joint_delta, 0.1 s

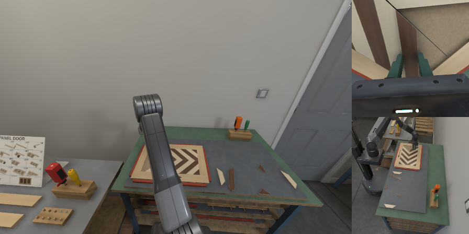R joints -28 52 76 0 52 163, 585 208 849, 0 0 -100, -71 70 0, 30. Torso joints 448. Base. Camera -77 8 1517, 88 6 -47, 7 -100 0

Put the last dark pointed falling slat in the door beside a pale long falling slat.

R500499502497495502515 B500500500
